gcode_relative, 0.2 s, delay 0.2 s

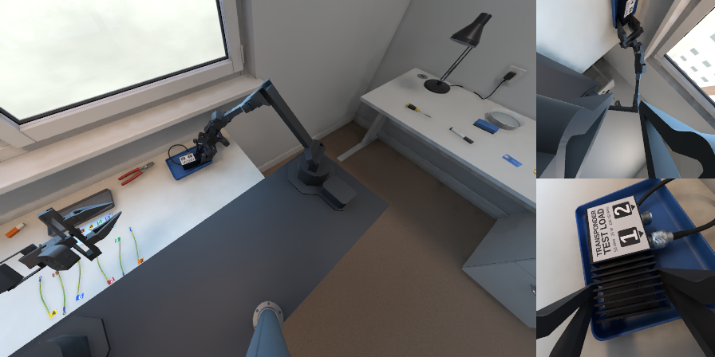R 520 -151 30, 10 61 -79, 99 -16 -1, 66. L 259 160 296, 28 -92 -25, 53 -7 85, 32. Camera -154 -44 752, 41 -34 -85, -64 -77 0

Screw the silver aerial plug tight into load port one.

T1 G91 G1 X-8.1 Y-16.9 Z28.1
